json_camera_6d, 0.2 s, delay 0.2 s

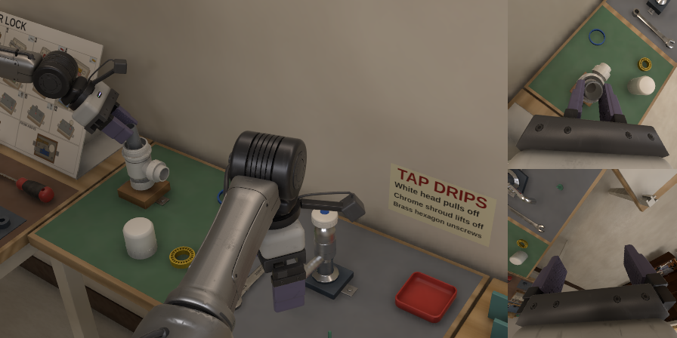R 28 133 977, 6 80 60, 29 56 -77, 94. L -259 -80 1526, 72 60 35, -11 60 -79, 26. Base. Camera 1003, -6 -80 -60
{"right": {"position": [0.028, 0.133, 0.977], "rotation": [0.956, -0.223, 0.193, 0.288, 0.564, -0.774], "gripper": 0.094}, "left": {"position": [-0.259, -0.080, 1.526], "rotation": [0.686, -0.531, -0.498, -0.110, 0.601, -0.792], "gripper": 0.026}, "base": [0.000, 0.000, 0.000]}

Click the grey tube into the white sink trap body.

{"right": {"position": [0.027, 0.134, 0.976], "rotation": [0.956, -0.222, 0.194, 0.288, 0.563, -0.775], "gripper": 0.094}, "left": {"position": [-0.260, -0.061, 1.539], "rotation": [0.714, -0.506, -0.484, -0.106, 0.604, -0.790], "gripper": 0.000}, "base": [0.000, 0.000, 0.000]}
